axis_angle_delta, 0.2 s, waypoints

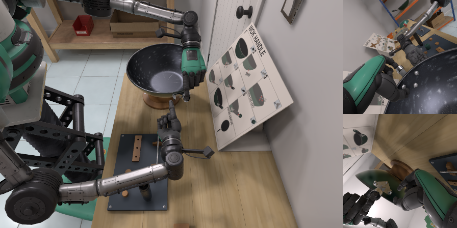R 468 -172 125, 16 89 43, 10 42 -90, 9, tips 15 30 125, 15 64 125, 6 43 74, -10 41 66, -22 39 60. L 531 -147 156, -8 -25 -96, 25 93 -26, 35, tips 17 -14 124, 16 -84 125, 6 -45 63, -10 -43 56, -22 -42 51. Base. Camera 341 -604 646, 17 60 -78, 96 -29 -1

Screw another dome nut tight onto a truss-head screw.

right position: 0.0 -0.1 0.0; rotation: -0.04 0.28 0.96 0.4; gripper: 0.9; thumb: 0.0 0.0 0.0; index: -0.1 0.1 0.0; middle: 0.0 0.0 0.0; little: 0.0 0.0 0.0
left position: -0.1 -0.1 0.1; rotation: -0.88 0.32 -0.34 0.1; gripper: 3.4; thumb: 0.0 -0.1 0.0; index: -0.1 0.0 0.0; middle: 0.0 0.0 0.1; ring: 0.0 0.0 0.0; little: 0.1 0.1 0.1
base: 0.0 0.0 0.0
